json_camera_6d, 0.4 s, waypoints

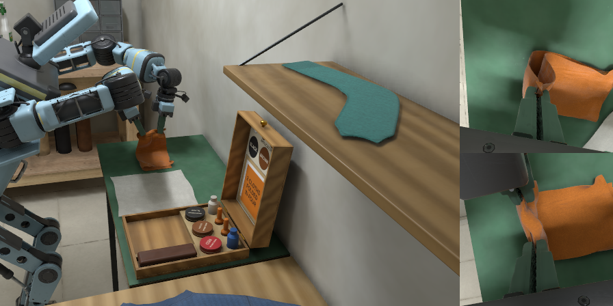R -335 -81 1717, 32 79 52, 35 42 -84, 3. L -270 -90 1742, -22 91 36, 35 42 -84, 3. Base. Camera 799, 6 -89 -44
{"right": {"position": [-0.335, -0.081, 1.717], "rotation": [0.880, -0.453, 0.140, 0.348, 0.416, -0.840], "gripper": 0.003}, "left": {"position": [-0.270, -0.090, 1.742], "rotation": [0.912, 0.061, 0.405, 0.346, 0.416, -0.841], "gripper": 0.003}, "base": [0.000, 0.000, 0.000]}

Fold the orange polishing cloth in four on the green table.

{"right": {"position": [-0.330, -0.079, 1.702], "rotation": [0.881, -0.452, 0.142, 0.348, 0.414, -0.841], "gripper": 0.004}, "left": {"position": [-0.265, -0.088, 1.727], "rotation": [0.913, 0.060, 0.404, 0.345, 0.418, -0.840], "gripper": 0.004}, "base": [0.000, 0.000, 0.000]}
